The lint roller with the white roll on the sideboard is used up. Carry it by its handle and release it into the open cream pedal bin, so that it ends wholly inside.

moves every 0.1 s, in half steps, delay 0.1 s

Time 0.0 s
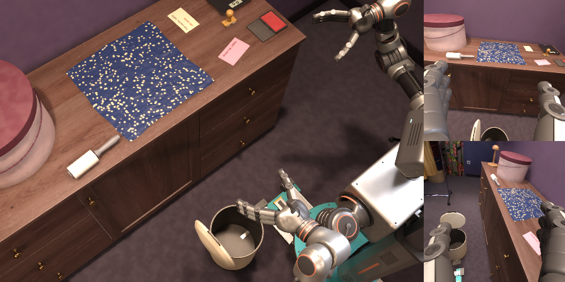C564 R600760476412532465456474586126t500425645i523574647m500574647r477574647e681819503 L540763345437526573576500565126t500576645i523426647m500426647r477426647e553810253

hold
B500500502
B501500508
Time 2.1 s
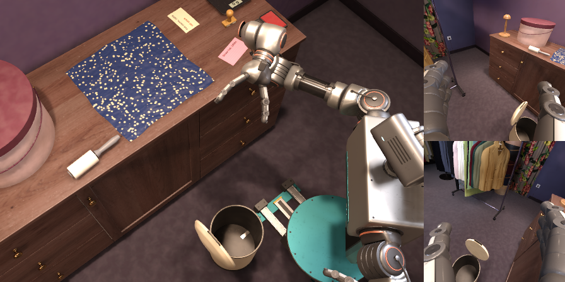C564 R525761402467532411407474525126t500425645i523574647m500574647r477574647e560819480 L582763269404526503503500600126t500576645i523426647m500426647r477426647e660810217

B505494572
B504494568
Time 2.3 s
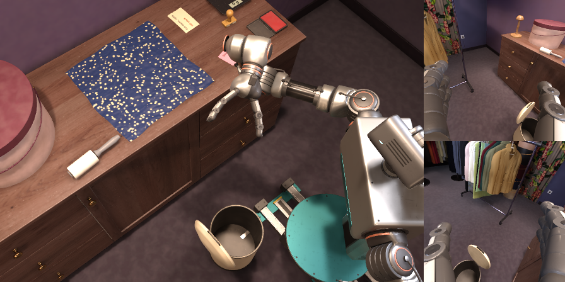C564 R521761389477532408405474515126t500425645i523574647m500574647r477574647e547819470 L593763263404526492491500600126t500576645i523426647m500426647r477426647e676810220

B504495564
B504495558
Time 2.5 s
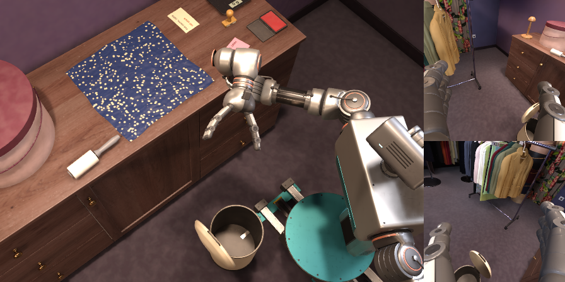C564 R520760376486532406404474505126t500425645i523574647m500574647r477574647e537819460 L603763259405526482481500598126t500576645i523426647m500426647r477426647e690810224

B503495552
B502495545
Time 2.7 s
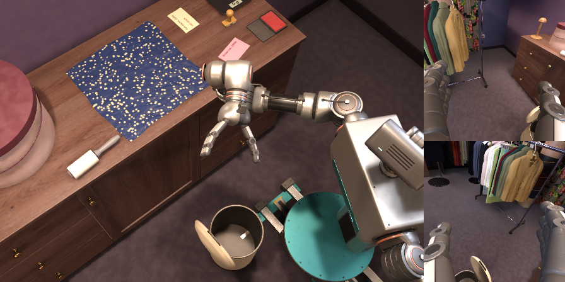C564 R519761366494532405404474497126t500425645i523574647m500574647r477574647e529819451 L612763256407526474473500596126t500576645i523426647m500426647r477426647e701810229

B502496538
B502497531
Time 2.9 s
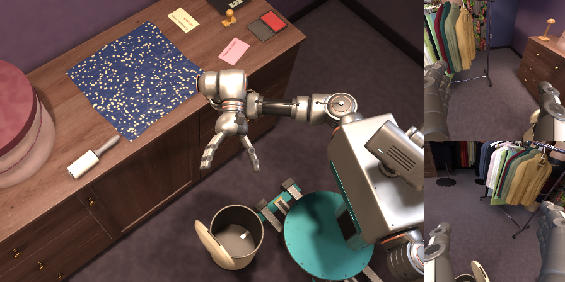C564 R519760359500532405404473491126t500425645i523574647m500574647r477574647e524819444 L619763255409526469467500595126t500576645i523426647m500426647r477426647e710810233

B501498524
B500499516
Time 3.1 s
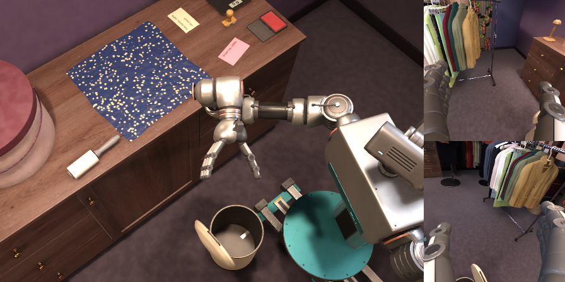C564 R519761354504532405404474487126t500425645i523574647m500574647r477574647e521819440 L623763254410526465464500593126t500576645i523426647m500426647r477426647e715810236

B500500507
hold
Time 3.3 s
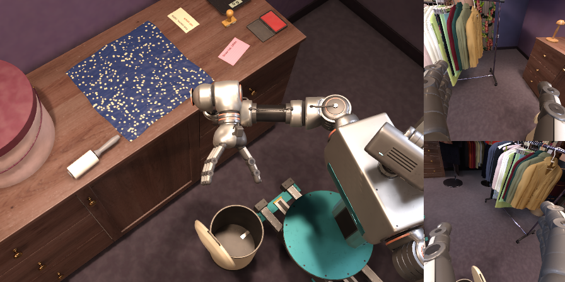C564 R520760353505532405405473486126t500425645i523574647m500574647r477574647e520819438 L625763254411526464462500593126t500576645i523426647m500426647r477426647e716810237

hold
hold
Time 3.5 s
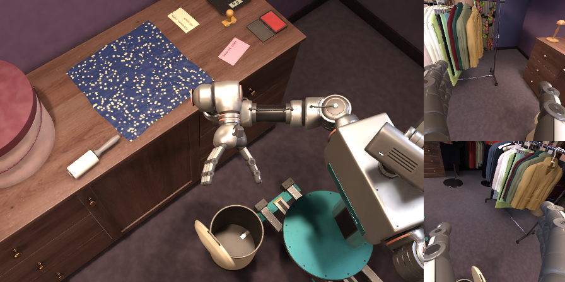C564 R519761353505532405405474486126t500425645i523574647m500574647r477574647e520819438 L624763254411526464463500593126t500576645i523426647m500426647r477426647e716810237

hold
hold
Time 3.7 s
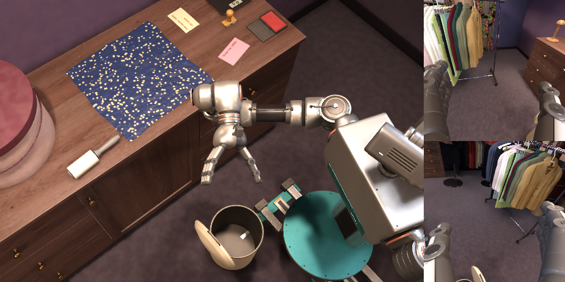C564 R519760353505532405405474486126t500425645i523574647m500574647r477574647e520819438 L624763254411526464463500593126t500576645i523426647m500426647r477426647e716810237

hold
E496500
E478498
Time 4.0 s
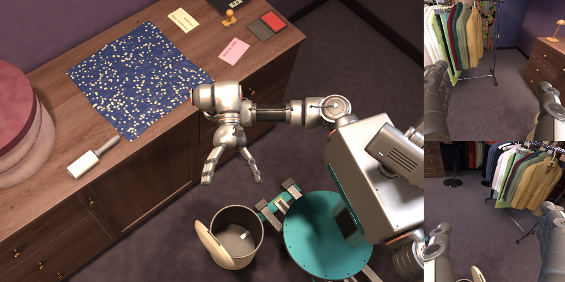C564 R519760353505532405405474486126t500425645i523574647m500574647r477574647e520819438 L624763254411526464463500593126t500576645i523426647m500426647r477426647e716810237

E448495
E414492
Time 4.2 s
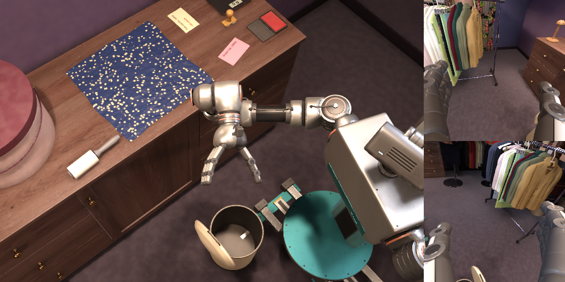C564 R519760353505532405405474486126t500425645i523574647m500574647r477574647e520819438 L624763254411526464463500593126t500576645i523426647m500426647r477426647e716810237

E386489
E370488
